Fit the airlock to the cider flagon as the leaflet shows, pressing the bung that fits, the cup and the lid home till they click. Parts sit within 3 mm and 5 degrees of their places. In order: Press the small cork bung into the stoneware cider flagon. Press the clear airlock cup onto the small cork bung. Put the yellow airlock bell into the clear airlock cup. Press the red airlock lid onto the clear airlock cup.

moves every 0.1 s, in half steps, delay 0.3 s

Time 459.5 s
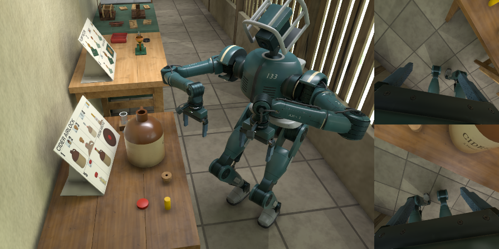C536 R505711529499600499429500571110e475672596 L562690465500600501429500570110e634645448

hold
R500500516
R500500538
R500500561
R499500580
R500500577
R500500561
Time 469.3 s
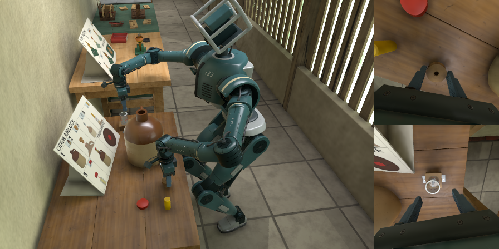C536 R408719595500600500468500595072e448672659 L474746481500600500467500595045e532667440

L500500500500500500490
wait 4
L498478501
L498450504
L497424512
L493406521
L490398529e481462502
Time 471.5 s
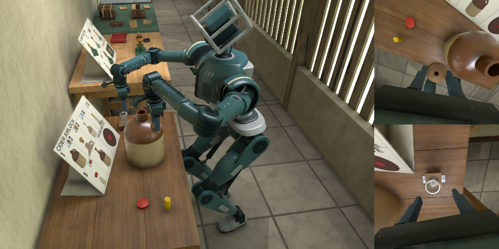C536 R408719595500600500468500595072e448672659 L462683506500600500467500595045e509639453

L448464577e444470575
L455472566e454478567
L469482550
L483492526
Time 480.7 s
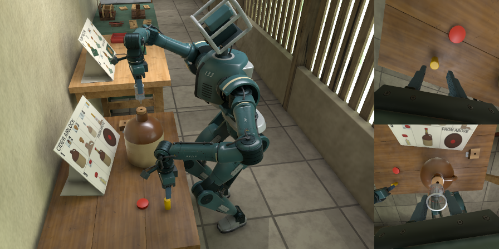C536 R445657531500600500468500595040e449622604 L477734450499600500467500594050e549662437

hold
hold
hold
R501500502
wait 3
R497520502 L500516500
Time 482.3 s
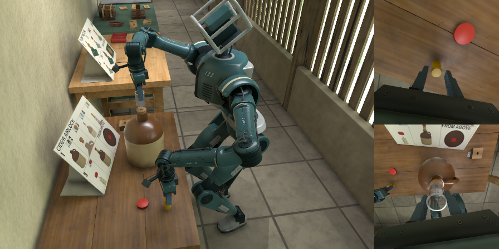C536 R444667532500600500468500595040e446626606 L477741450499600500467500594040e548664437

hold
R501510502 L500500500500500500460
R501520502
R503526500
R502526499
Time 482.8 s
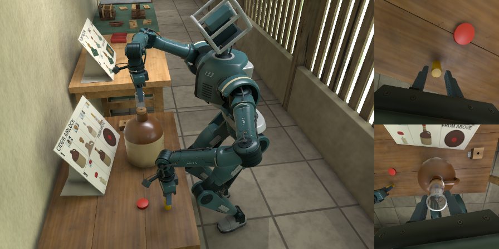C536 R444668532500600500468500595040e446627606 L477741450499600500467500594039e548664437

R502524499
R501518502
R501524502
R500528500
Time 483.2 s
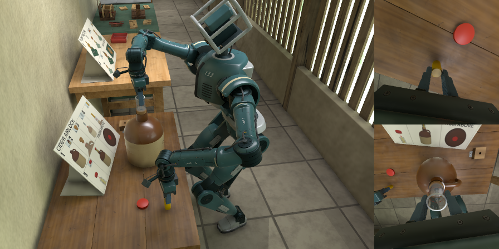C536 R444672532499600499468500595040e445629606 L477740450499600500467500594024e548664437

R503528500
hold
hold
hold
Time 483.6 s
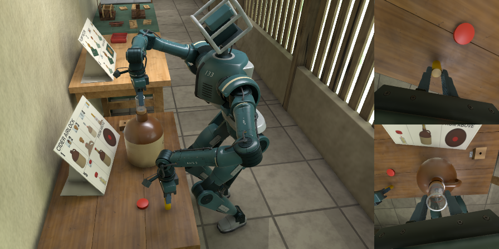C536 R444673532499600499468501595040e445629606 L477741450499600500467500594024e548664437

hold
hold
L496500498
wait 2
L500500500
R503526500
R503518500
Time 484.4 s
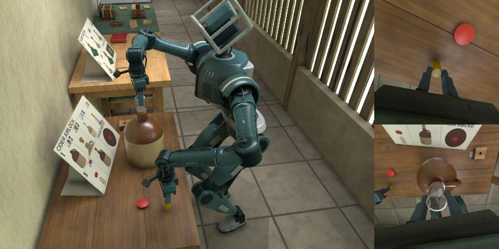C536 R444673532499600499468501595040e445629606 L477741450499600500467500594024e547664437

R503510500502500499513
R503508500
hold
L500500500
R500498500 L500498500
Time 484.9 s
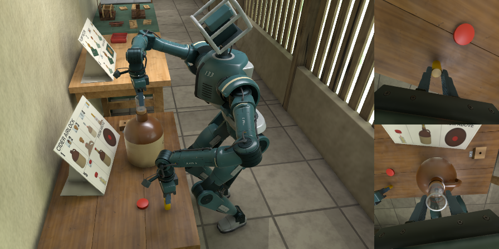C536 R444674532500600500468500595052e445630606 L477741450499600500467500594024e547664437

R500492500 L500480503
R500484500 L498456507
R500468500 L492432522e496476498
R497452502500500500540e513472497 L487420536
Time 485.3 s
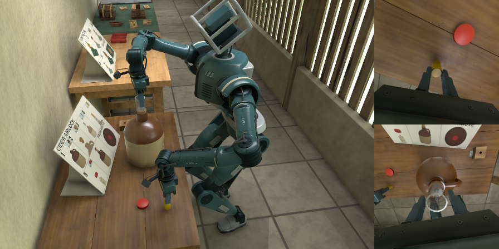C536 R444673532500600500468500595053e445629606 L477739450499600500467500594024e548663437

R494434518500500500540 L482412545
R489426541500500500540 L483412549
R482444571500500500540 L481414551
R476470593500500500533e503476587 L480414552
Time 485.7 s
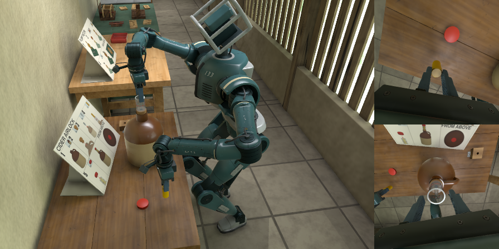C536 R444663534500600500468500595067e447624607 L474722457499600500467500594024e546658437

R475494604e502484603 L479414555
R478510607e500506602 L481416556
R476524605e498524601 L478418556
R477532603e502530596 L478420556
